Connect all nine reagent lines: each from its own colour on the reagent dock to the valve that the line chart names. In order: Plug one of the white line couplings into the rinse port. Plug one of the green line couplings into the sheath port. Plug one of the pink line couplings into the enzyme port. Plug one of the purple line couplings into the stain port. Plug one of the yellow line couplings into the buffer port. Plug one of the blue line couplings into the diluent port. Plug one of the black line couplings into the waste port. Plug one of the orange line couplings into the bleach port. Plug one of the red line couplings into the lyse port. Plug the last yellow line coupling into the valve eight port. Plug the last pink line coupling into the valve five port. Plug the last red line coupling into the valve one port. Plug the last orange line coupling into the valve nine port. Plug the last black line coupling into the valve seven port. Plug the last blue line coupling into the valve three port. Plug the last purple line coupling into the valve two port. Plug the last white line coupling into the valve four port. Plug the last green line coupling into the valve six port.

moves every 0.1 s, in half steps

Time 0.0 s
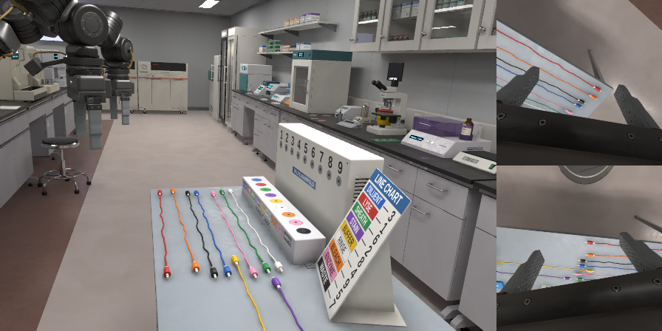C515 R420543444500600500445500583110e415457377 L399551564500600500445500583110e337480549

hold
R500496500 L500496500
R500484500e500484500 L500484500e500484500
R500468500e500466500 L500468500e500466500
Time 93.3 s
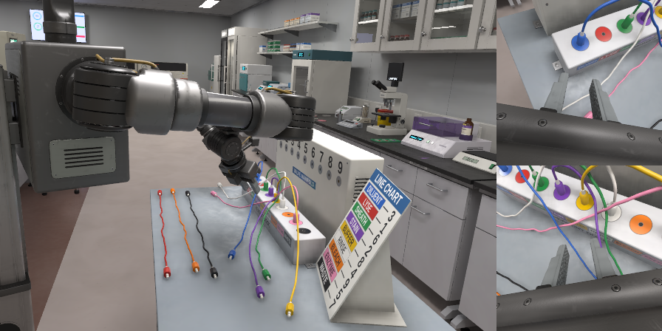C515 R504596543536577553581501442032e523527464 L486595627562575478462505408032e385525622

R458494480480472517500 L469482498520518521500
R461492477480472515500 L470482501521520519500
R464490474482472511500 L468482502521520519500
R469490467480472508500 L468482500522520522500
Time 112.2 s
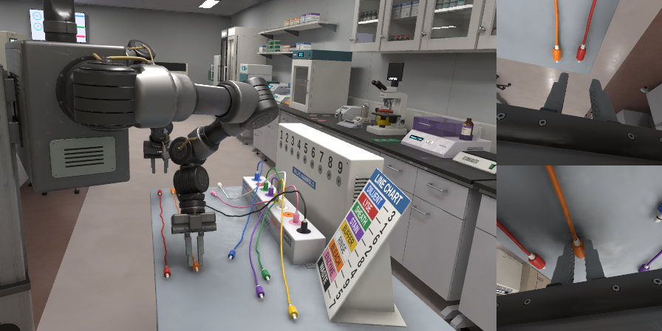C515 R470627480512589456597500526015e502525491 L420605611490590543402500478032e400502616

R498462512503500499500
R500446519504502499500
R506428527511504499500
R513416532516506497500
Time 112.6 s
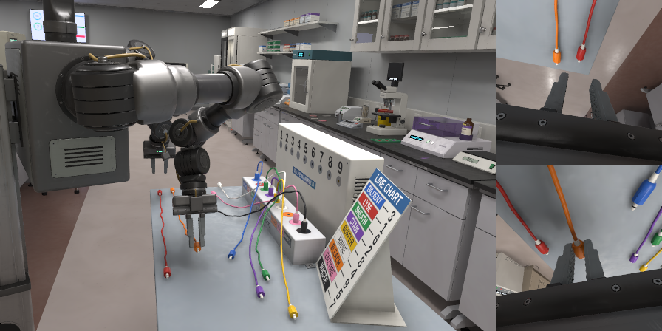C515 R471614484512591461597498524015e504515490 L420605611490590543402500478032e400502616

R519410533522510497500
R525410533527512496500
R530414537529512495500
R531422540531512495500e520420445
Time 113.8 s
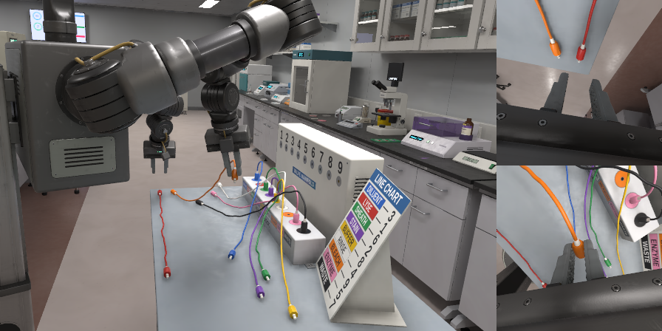C515 R494574510520595524598482488015e518480458 L420605611490590543402500478032e400502616

R546476538533514494500
R547482536533514494500
R548488535535514497500e524522459
R549492531535514497500
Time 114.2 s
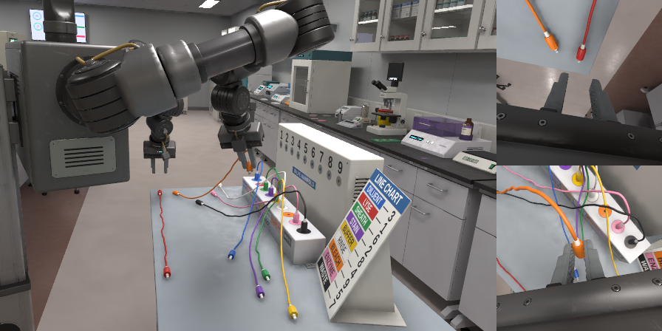C515 R504570518527586544595484473015e522483450 L420605611490590543402500478032e400502616

R549498529533512494500
R550504527533514494500
R551512523533514494500
R552520521535514495500
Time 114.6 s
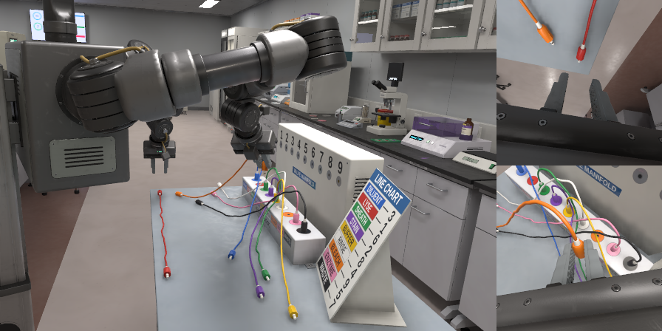C515 R515572524536571560591488460015e528494442 L420605611490590543402500478032e400502616

R553532519535512495500
R552542515535512495500e526620426
R551554512533512494500e514640418
R548564514531512495500e500664416
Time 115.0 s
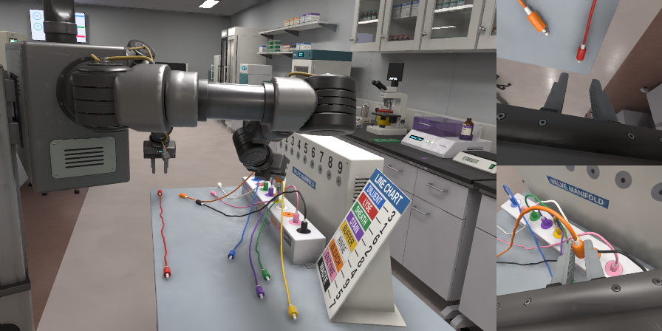C515 R526582528544554572586496450015e533518428 L420604611490590543402500478032e400502616

R544566514525510495500e487650437
R537562514516506495500
R525554519509502497500
R514544521
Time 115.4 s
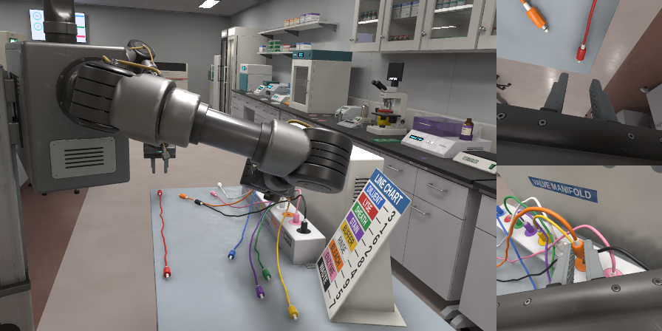C515 R533595531548546574584499446015e531541421 L420604611490590543402500478032e400502616

R506532519503500499500
R503520511
R501510504
hold
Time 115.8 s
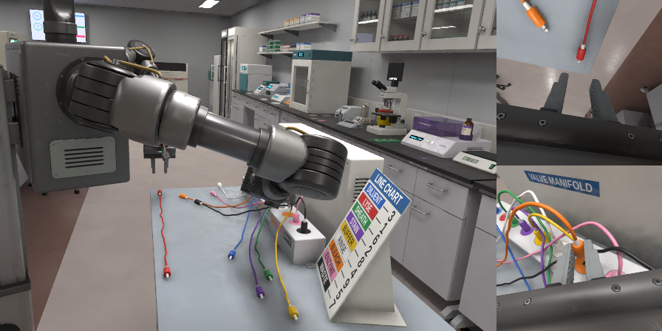C515 R534599533549545575584499446015e530545423 L420604611490590543402500478032e400502616

hold
hold
R501510503499500502500
R501520503
R500528500
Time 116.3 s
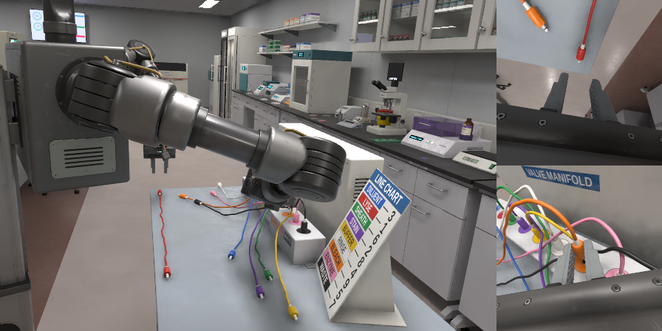C515 R534601533548546575584500446015e529546424 L420605611490590543402500478032e400502616

R500530500
R502530501499500502500
R500530500
R501536498495500503500
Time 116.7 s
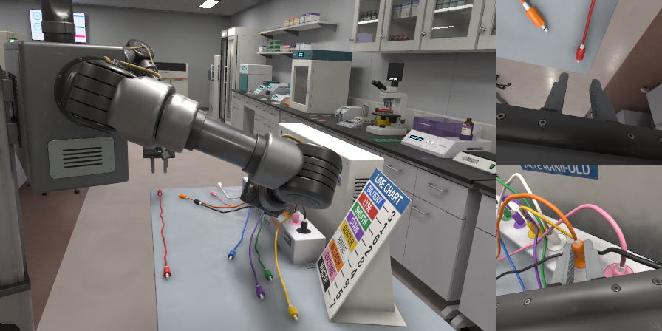C515 R534606533549545575584501445015e528549424 L420604610490590543402500478032e400502616

R502544501492498506500
R500546500491498508500
R500552500489498507500
hold
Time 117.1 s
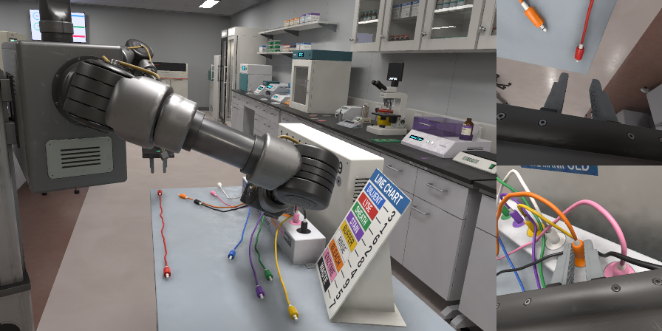C515 R534606533548545575584501445015e528550424 L419604610491590544402500478032e400503616

hold
R500548500
hold
hold
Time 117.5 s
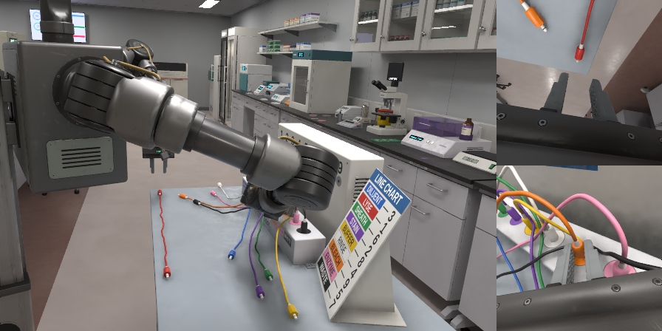C515 R534608533548547574584501445015e528551425 L419604610491590543402500478032e400503616

R500540500492498506500
hold
hold
hold
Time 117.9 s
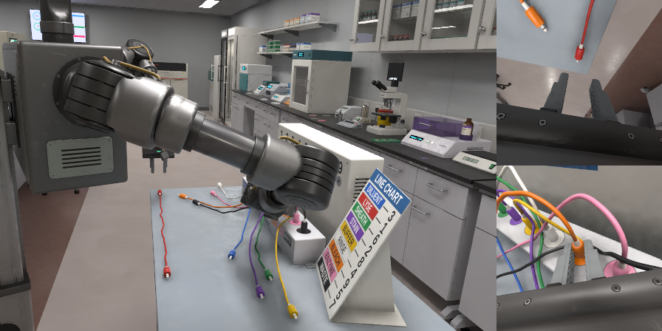C515 R534608533548547574584501445015e528551425 L419604610491590543402500478032e400503616

R500528500494498504500
R500516500495498503500
R500508500497498501500
R499498502500498500500
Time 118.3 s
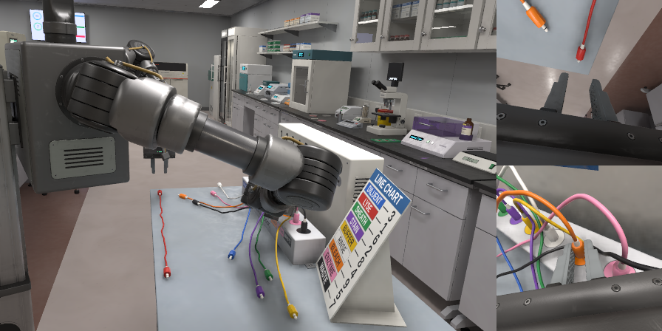C515 R534608533548547574584500446015e528550424 L420605611490590543402500478032e400503616

R499492502502500501500
R501488503503500499500
Re502490501
hold
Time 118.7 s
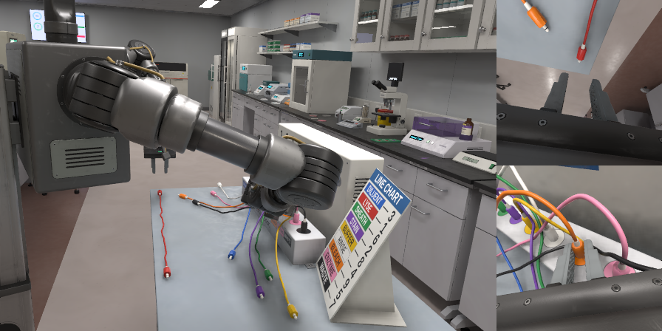C515 R534608533548547574584500446015e528550424 L420604611490590543402500478032e400502616

R499488502504500499500
hold
R498498499500500500500
hold
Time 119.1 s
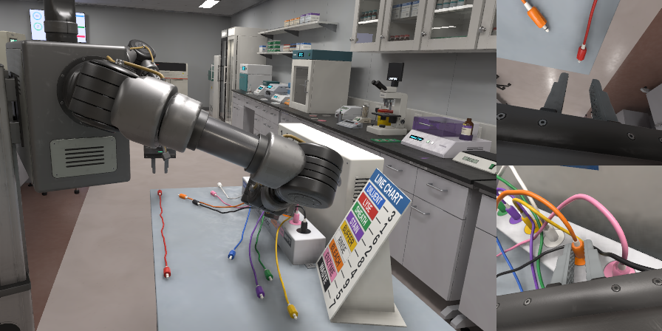C515 R534608533548548574584500446015e528549425 L420604611490590543402500478032e400502616

hold
hold
R500500500500500500500
hold
hold
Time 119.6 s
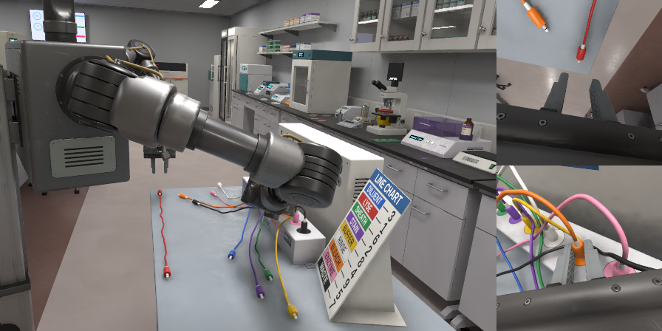C515 R534608533548548574584500446015e528549425 L420604611490590543402500478032e400502616

hold
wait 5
R500500500500500500516
hold
hold
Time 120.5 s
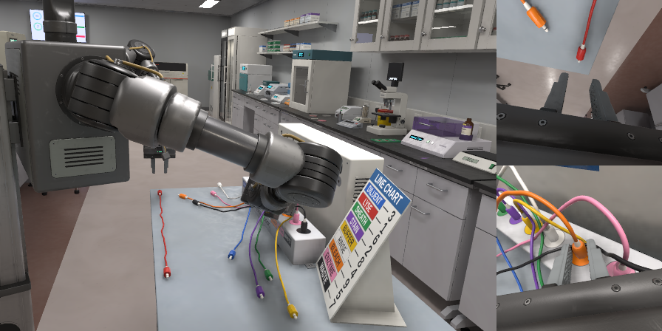C515 R534607533548548574584499446030e528549425 L420604611490590543402500478032e400502616

hold
hold
hold
hold
L499512502
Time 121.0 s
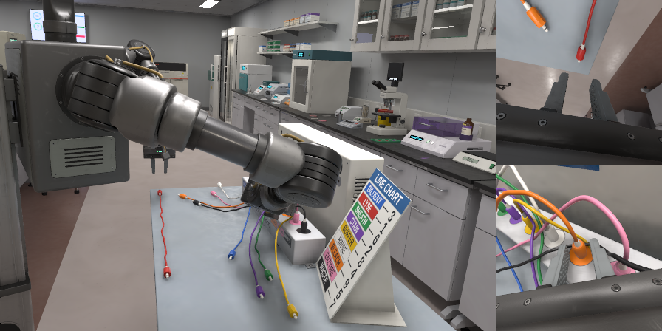C515 R534608533548548574584500446031e528549425 L420604611490590543402500478032e400502616

L498526506
L497548510502498501500
L498566512
L499572515
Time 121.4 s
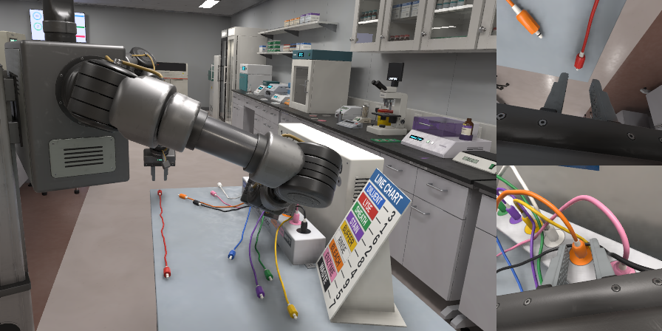C515 R534608533548548574584499446031e528549425 L419614613489589544403500477032e401510617

L499566516
L495552515501498498500
L495540515
L498526512500500500500e484528505
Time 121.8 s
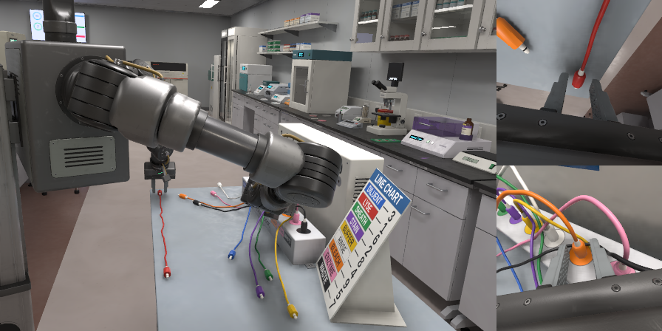C515 R534608533548548574584499446031e528549425 L419626616489589544403500476032e400520617

L500514506e485520506
L499506502e490510505
Le498504499
hold
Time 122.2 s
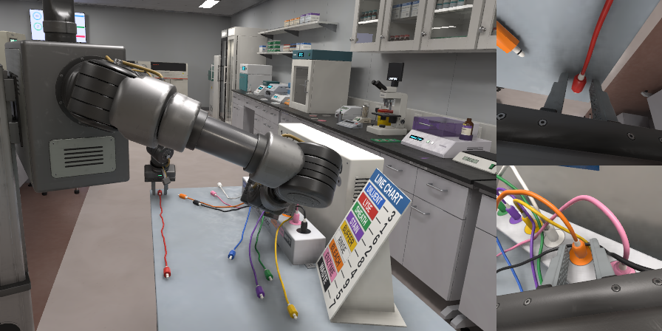C515 R534608533548548574584499446031e528549425 L418628617489589544403500476032e398523618

L500500500500500500468
hold
hold
hold
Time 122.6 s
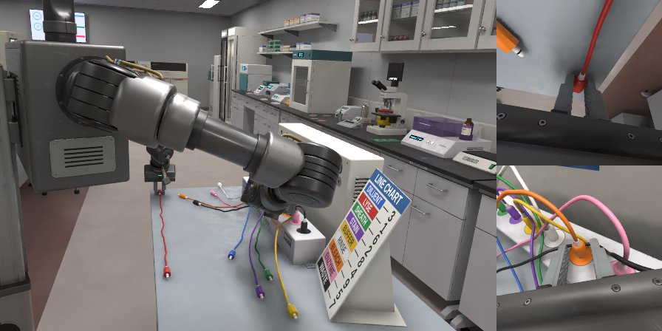C515 R534608533548548574584499446031e528549425 L418628617489589544403500476016e398523618

hold
hold
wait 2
L501490496
L504478493
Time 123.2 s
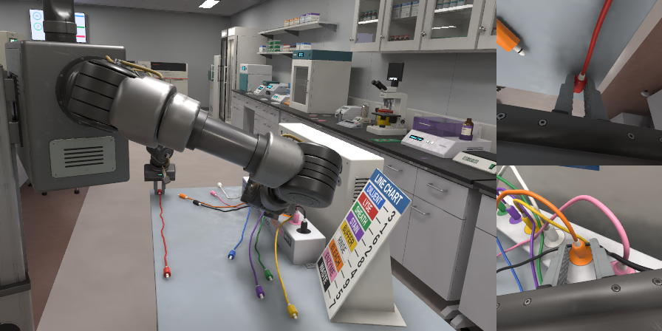C515 R534608533548548574584499446031e528549425 L418627617489589544403500476015e398522618

L509460486
L513444481497498497500
L522428478492494493500
L532416479487490489500
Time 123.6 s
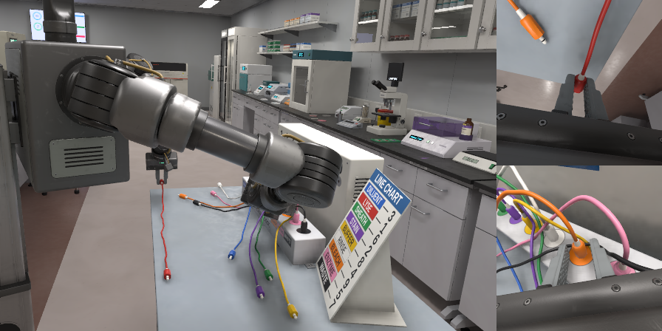C515 R534608533548548574584499446031e528549425 L422614613492591540404503474015e397514618

L540410480483488486500
L549408480481486481500
L555416480477486480500
L559422479475486479500e460452501
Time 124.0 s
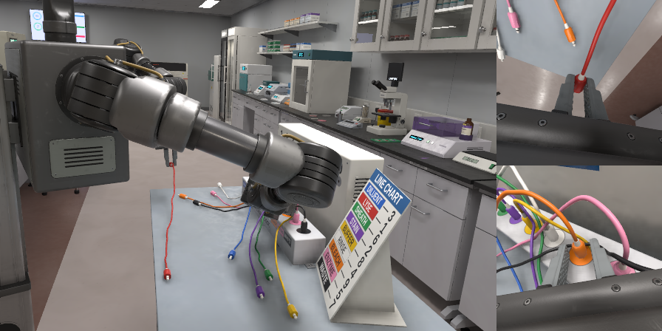C515 R534608533548548574584499446031e528549425 L433595608501597525408511463015e389501620

L563430481476484477500e466462500
L566438479476484477500e472476501
L568444480474484477500e474486502
L571448483475484475500e480494502
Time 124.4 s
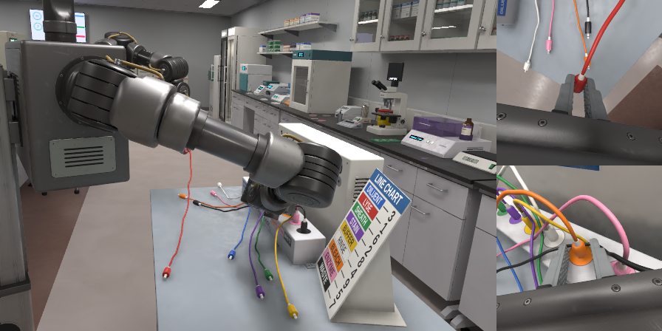C515 R534608533548548574584500446031e528549425 L447582604516598508415518450015e383495620

L568456486474484477500e484502503
L569462487476484477500e491504503
L571468488476482477500e495506503
L571470489476482475500
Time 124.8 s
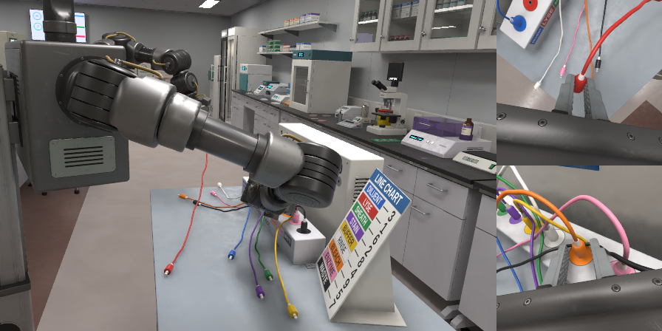C515 R534608533548548574584499446031e528549425 L462574601532595493426521436015e381495620

L570476491475484475500
L571482494474484477500
L570488498476484477500
L570490498476484475500
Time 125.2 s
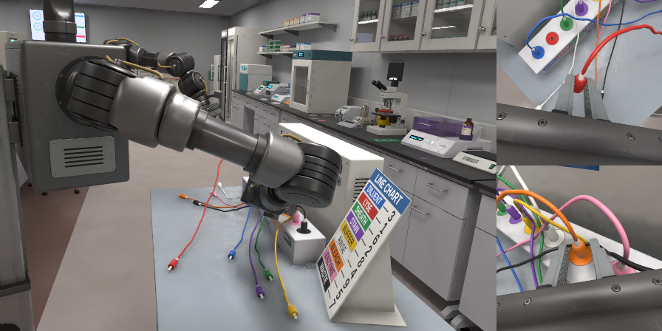C515 R534608533548548574584499446031e528549425 L477570600549585482438519424015e382500621

L570498500475484475500
L568504505474484477500
L569512508475484475500
L568522510476482475500
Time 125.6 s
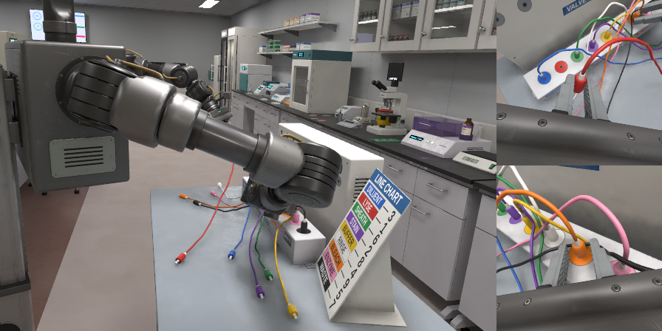C515 R534608533548548574584499446031e528549425 L492571601565571474450514414015e384510622

L567534514475482475500
L565544515474484477500
L560558517476484477500
L558566517480484479500
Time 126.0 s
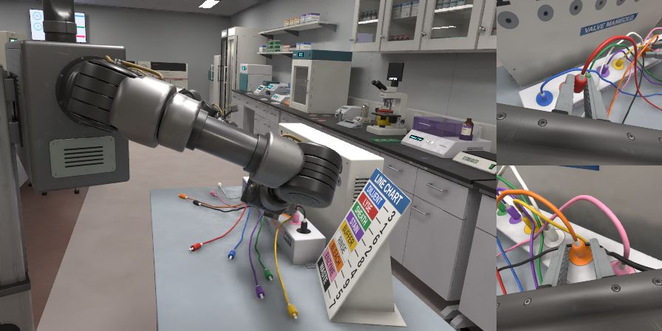C515 R534608533548548574584499446031e528549425 L505581605579554471463504407015e388525621

L551570510484488484500
L545570504489490488500
L537560497494494494500
L528550492
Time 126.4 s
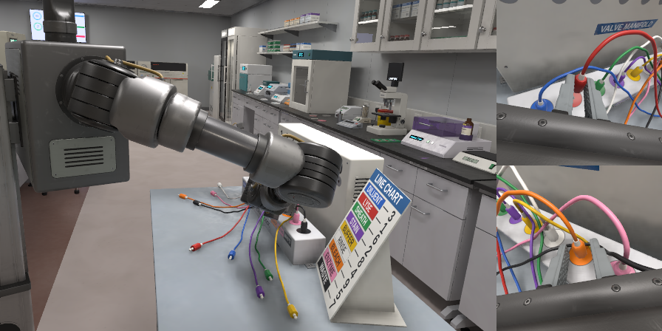C515 R534608533548548574584499446031e528549425 L514594605584546471468500405015e396539616

L517536493
L510524495500500500500
L505512497
hold
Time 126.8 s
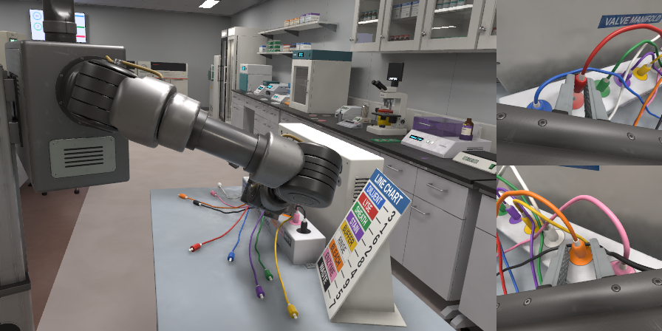C515 R534608533548548574584499446031e528549425 L516599605584546472468500405015e399543614

hold
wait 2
L501510498
L500520500
L500528500
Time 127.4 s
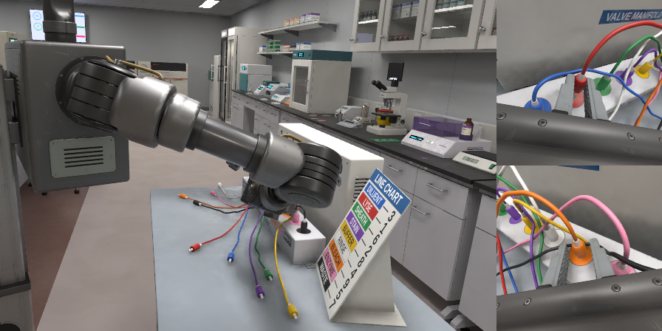C515 R534608533548548574584499446031e528549425 L516601605584546471468500405015e399544614

L500532500501500498500
L500532500500500500500
L499530502501500503500
L500536500502500507500
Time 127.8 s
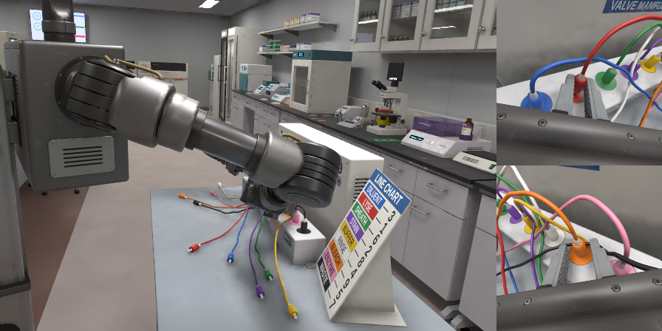C515 R534607533548548574584499446031e528549425 L516606605585545472468501405015e400547612

L501544498501500509500
L500546500501500509500
L500550500503500511500
L500548500
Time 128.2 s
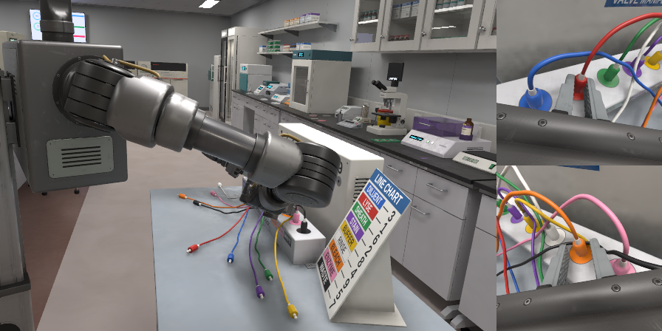C515 R533607532548548574584499446031e528549425 L516608605585545472468501405015e402548611

hold
hold
hold
hold
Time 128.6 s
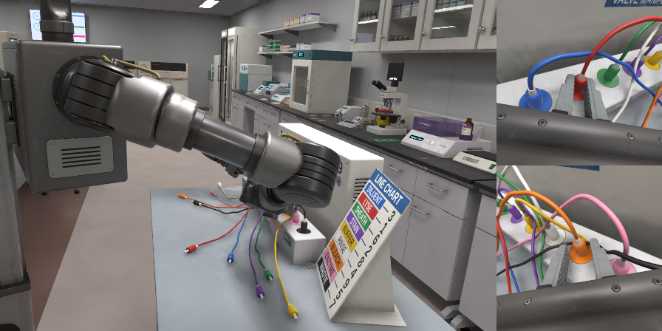C515 R533607532548548574584499446031e528549425 L516608605585545472468501405015e402548611

hold
hold
L500532500501500509500
L500522500500500506500
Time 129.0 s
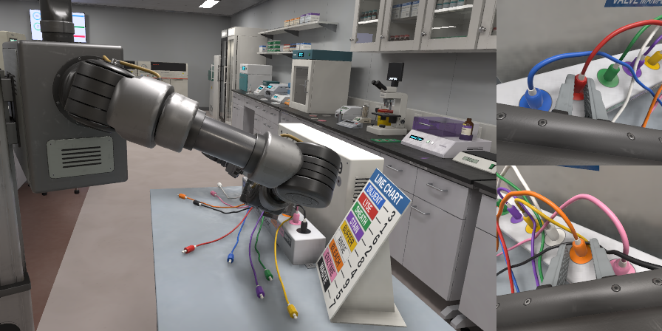C515 R534607532548548574584499446031e528549425 L516608605585545472468501405015e401548611

L501512498
L503504499499500504500
L503498499499500502500
L503494499500500500500e501490503
